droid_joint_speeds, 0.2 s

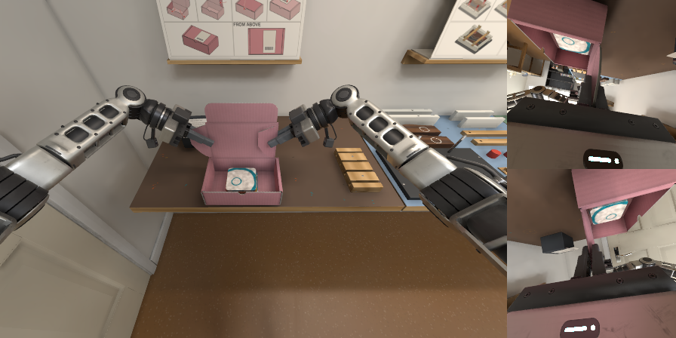R joints 58 25 -48 64 102 -75 -69, 554 -55 132, -1 82 -58, -100 -1 0, 5. L joints 60 34 -53 63 112 -76 -75, 556 128 133, 1 -82 -57, 100 1 1, 3. Torso joints 468. Base. Head 0 47. Camera 119 0 481, 68 0 -73, 0 -100 0

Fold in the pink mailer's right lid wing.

[0.03, -0.03, -0.02, -0.04, -0.02, -0.03, 0.00, 1.00, -0.01, 0.02, 0.00, 0.03, 0.00, 0.02, 0.03, 1.00, 0.000, 0.000, 0.000, 0.00, 0.00, 0.00]
